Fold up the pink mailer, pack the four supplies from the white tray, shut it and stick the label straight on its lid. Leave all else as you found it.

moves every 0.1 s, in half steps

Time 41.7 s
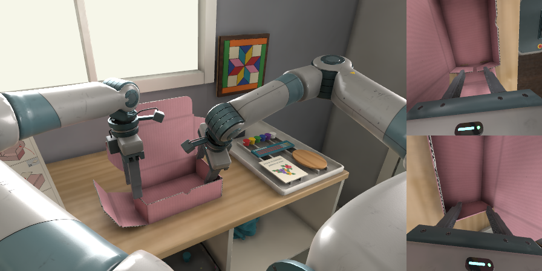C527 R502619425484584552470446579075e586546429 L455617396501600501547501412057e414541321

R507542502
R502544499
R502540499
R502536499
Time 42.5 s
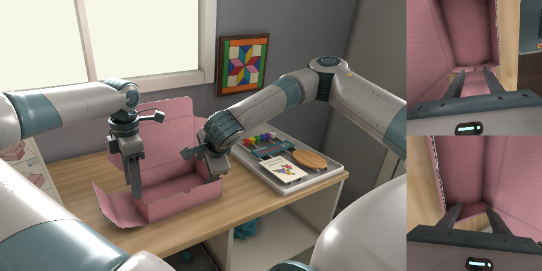C527 R501621425485581556470442576077e583547429 L454617396500600501547500412056e414541321

R503532501480492505500 L494452496503486503504
R501530504478490510500 L479418488508474504500
R501530504477488512500 L460396482512464504505
R500528506477486512500 L427414466514456504500e472460417
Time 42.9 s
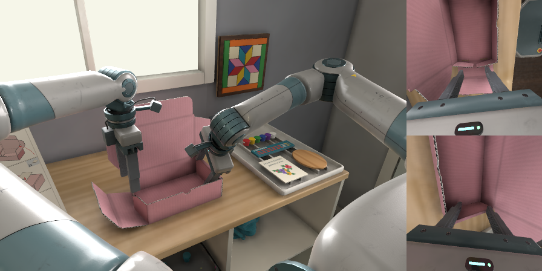C527 R501621425478582552470443577076e589548430 L452607395498600504556504417065e413537317

R498528507479486512500 L399446452513452502506e461480397
R498528507481490506500 L379472442513450502500e456496384
L371490438514452504504e458510381
L381518441514456504500
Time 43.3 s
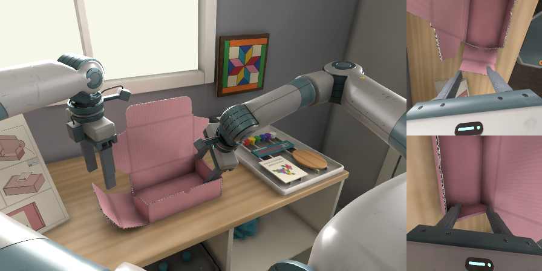C527 R501620426470583548470444577075e596550432 L435600387495599511575511435075e407535300

L398548450511462502500
L431574466507474502500
R503530503488498496500 L465580484
L504554505
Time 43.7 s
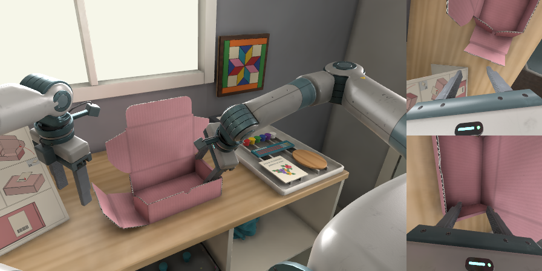C527 R501620426469583547470445578075e596550432 L422609380492598515585515449075e402541289

L534522520
L557488531e514482548
L568470538e521468556
L573460541
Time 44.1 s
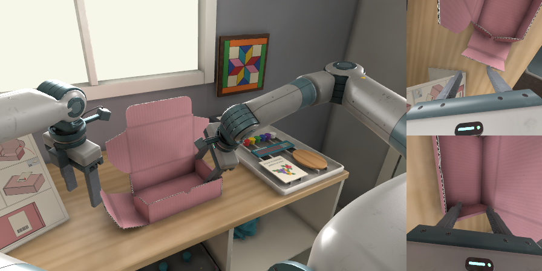C527 R501620426469583547469445577075e596550432 L428610384491598515585515450075e404540294

L574460543
L577466546
L582474548
L586482549
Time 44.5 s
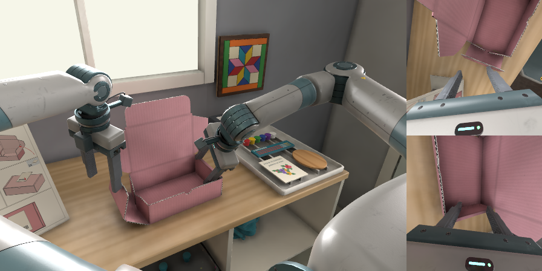C527 R501620426469583547469445577075e596550432 L440604390491598515585515450075e408535304

L586490549e539478578
L591512551e540488581
L592534553e542500585
L576550542e533514573
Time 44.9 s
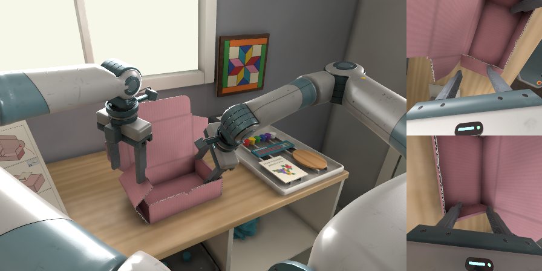C527 R501620426469583547469445577075e596550432 L454605398491598515585515450075e414533316

L552558529e522522552
L523560513503500501500
L506560504508500504500
L498550501513502508500
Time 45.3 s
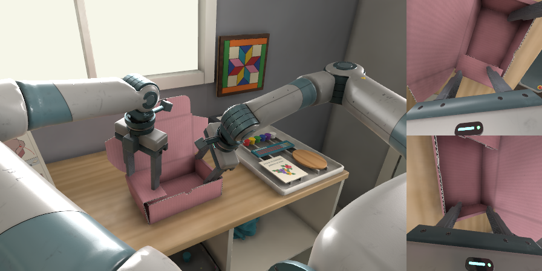C527 R501620426469583547469445577076e596550432 L460614402490598516585517450075e416536323

R503530501 L497536499517504511500
L498526501518506515500
L498528501518506515500
L496530499516508516500
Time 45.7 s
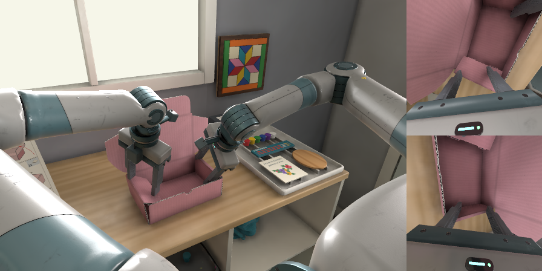C527 R501620426469583547469445577076e596551432 L460616402483595527582529451076e415537321

L494530500514510516500
L491532499510512518500
L490532497509512520500
L486532496506518525500
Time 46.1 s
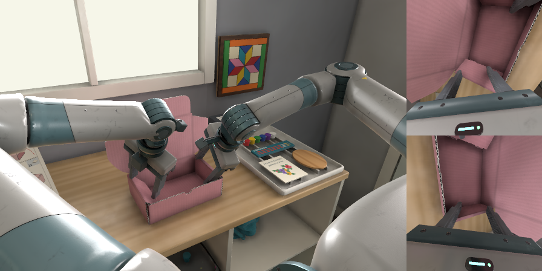C527 R501620426469583547469445577076e597551432 L460617402475590537575542449075e415537322

L483530493503522528500
L478524491495526529500e508492510
L471518491486528526500
L467510490480526522500
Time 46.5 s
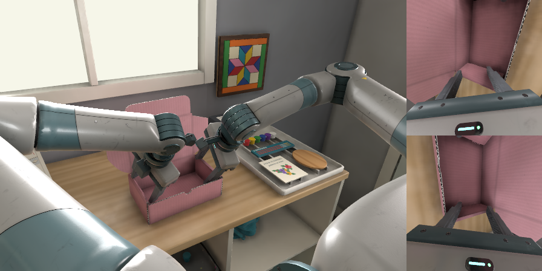C527 R501620426468583547469445577076e596551432 L460619402467584543560554441076e417536324

L465502489481524519500
L466500488486516513500
L470500487
L475508488492504507500
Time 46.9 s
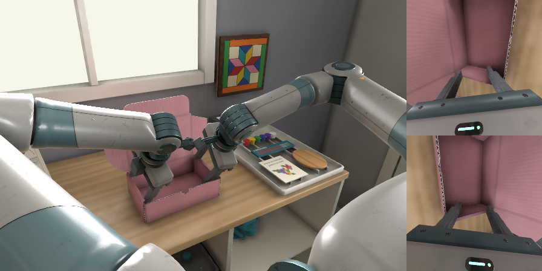C527 R500620426469583547471445578076e595550432 L457619402467585542551553432076e417534323

L477520487
L478532486
L482538489
L487544494
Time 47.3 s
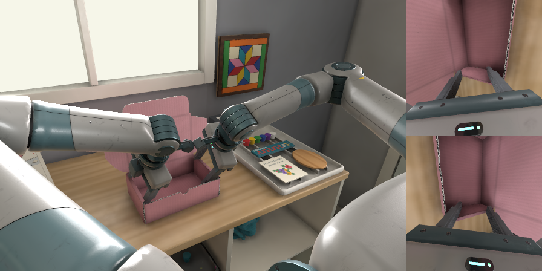C527 R499620426468583547471445578076e595551432 L456620401466584543549554432076e416535322

L495544498
L495542498
L495538498
hold
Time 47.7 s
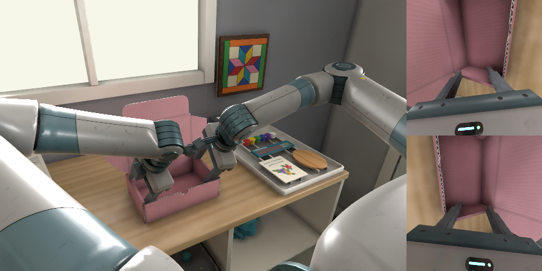C527 R499620426468583547471445578076e595551432 L456621401463582543548557433077e417536325

hold
hold
R499502498 L503504501
R490472495489498493500 L508472506e510470499
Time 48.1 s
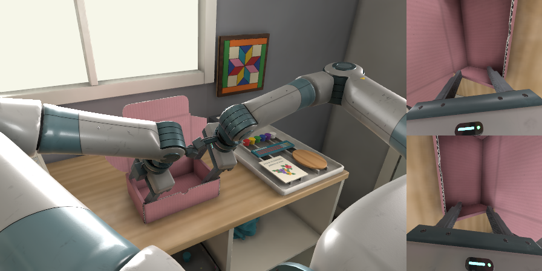C527 R499620426469583547471445578076e595551432 L457621401462582543547557433077e418536325

R487430494487502494500e490444489 L511428507e513444487
R489390493487508498500 L510386503e509426471
R500372494485522501500 L503362484494504489500e495426442
R511384494484532501500 L497368465494506481500
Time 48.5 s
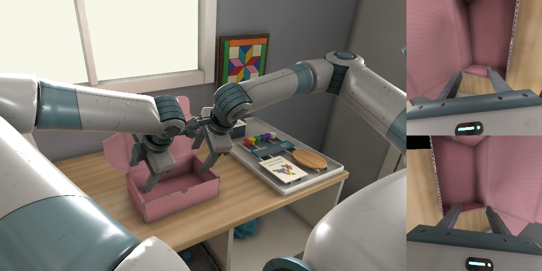C527 R498608426472586543473450583074e594541430 L458608403465585539549552430075e419527322

R523418500482542502500 L488406451492512471500
R539446508482546502500 L481444439489514461500
R560470514480548503500 L478476429487518456500
R575486517480548503500 L479492425488518453500
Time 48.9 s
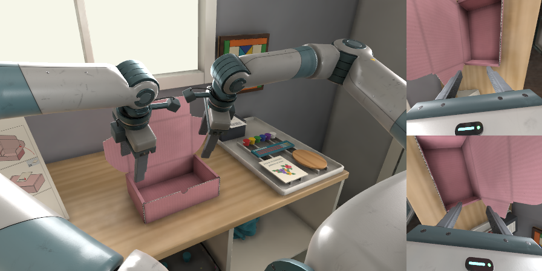C527 R503597427481590539494459591074e596535429 L455596394483592536552539424075e412525305

R587498519480546503500 L480500422488518453500
R594506521482546502500 L475504422488518453500
R596508520482546502500e568510507 L460514419487516456500
R596508520482548502500e572508505 L446524417489514461500
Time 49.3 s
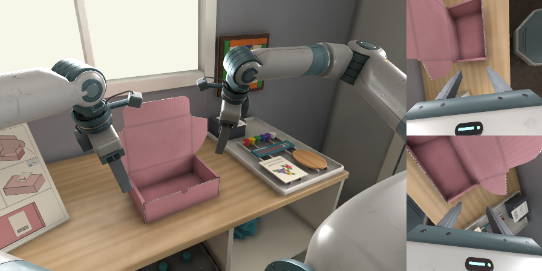C527 R516597430488593533517469593074e606536430 L451597382510595530552521417075e403535287

R596508520482548502500 L442528429493510473500
R596508520480548503504 L448528446
R596510520480548503500 L464518470
R596510520480548503506
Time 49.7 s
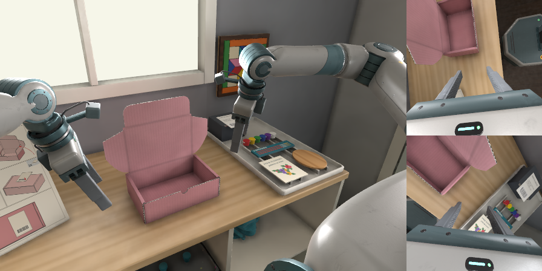C527 R530598433494596526541479589078e618538430 L442601372522594527550512414075e400543274

R597512518480548503500
R596512516482546502510
R597512511482546502500e583516489 L501500497
R596512510480546503510
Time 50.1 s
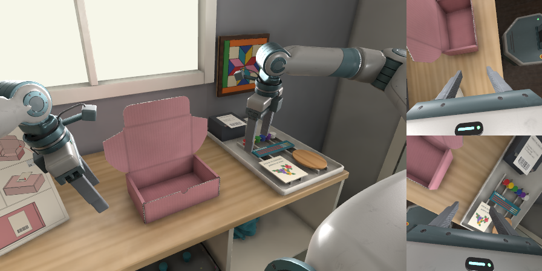C527 R545600436498599516563488577094e631541430 L441602372522594526550512414075e400544273

R598512509480548503500
R597516507479548501510
R596530508481546500500
R589544506482542502500
